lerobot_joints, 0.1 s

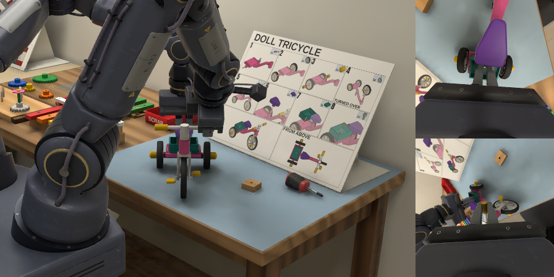R joints 54 11 56 129 2 18 37, 420 -150 157, 45 46 -77, -54 -54 -64, 11. L joints -2 60 41 84 -56 71 -69, 496 -8 63, 0 0 -100, -76 65 0, 7. Torso joints 476. Base. Camera -520 -1000 618, 69 63 -36, 68 -73 3
{"right_j1.pos": 53.5, "right_j2.pos": 11.1, "right_j3.pos": 55.6, "right_j4.pos": 129.0, "right_j5.pos": 2.4, "right_j6.pos": 17.5, "right_j7.pos": 37.0, "right_grip.pos": 10, "left_j1.pos": -1.7, "left_j2.pos": 59.8, "left_j3.pos": 40.8, "left_j4.pos": 83.6, "left_j5.pos": -56.4, "left_j6.pos": 70.6, "left_j7.pos": -69.3, "left_grip.pos": 7, "t1.pos": 475.8, "forward.pos": 0.0, "left.pos": 0.0, "turn_left.pos": 0.0}

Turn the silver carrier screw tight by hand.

{"right_j1.pos": 53.4, "right_j2.pos": 11.1, "right_j3.pos": 55.5, "right_j4.pos": 129.0, "right_j5.pos": 2.4, "right_j6.pos": 17.6, "right_j7.pos": 37.1, "right_grip.pos": 30, "left_j1.pos": -1.8, "left_j2.pos": 59.8, "left_j3.pos": 40.9, "left_j4.pos": 83.5, "left_j5.pos": -56.3, "left_j6.pos": 70.7, "left_j7.pos": -69.3, "left_grip.pos": 20, "t1.pos": 475.9, "forward.pos": 0.0, "left.pos": 0.0, "turn_left.pos": 0.0}
